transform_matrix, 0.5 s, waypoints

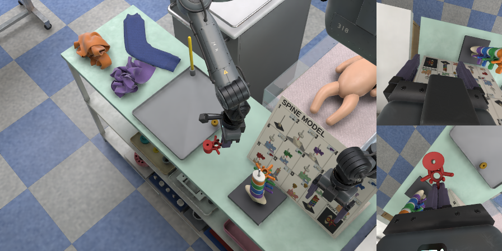R 435 -186 203, 13 -6 -99, -58 -82 -3, 6. L 393 182 233, 29 0 -96, 0 -100 0, 94. Base. Camera 949 312 1504, -31 -42 -85, -73 68 -7
right matrix: 0.805 -0.578 0.130 0.435 -0.576 -0.815 -0.057 -0.186 0.140 -0.029 -0.990 0.203; gripper: 0.006
left matrix: 0.956 0.001 0.293 0.393 0.001 -1.000 0.000 0.182 0.293 0.000 -0.956 0.233; gripper: 0.094
base: 0.000 0.000 0.000

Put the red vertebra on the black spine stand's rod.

right matrix: 0.984 -0.009 0.175 0.402 -0.009 -1.000 -0.001 -0.061 0.175 0.000 -0.984 0.282; gripper: 0.000
left matrix: 0.956 0.001 0.293 0.393 0.001 -1.000 0.000 0.182 0.293 0.000 -0.956 0.232
